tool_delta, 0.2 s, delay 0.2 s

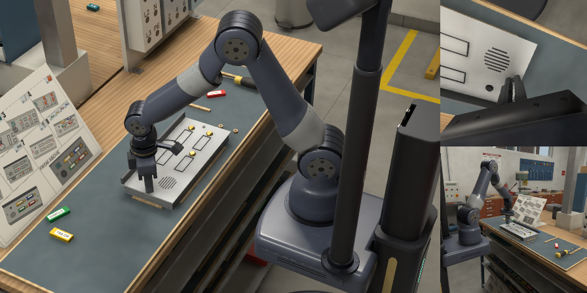R -204 1235 1319, 1 100 0, 15 0 -99, 8. Base. Camera 1293, -1 64 77, 100 2 0

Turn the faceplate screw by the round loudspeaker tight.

R500500500500500505510
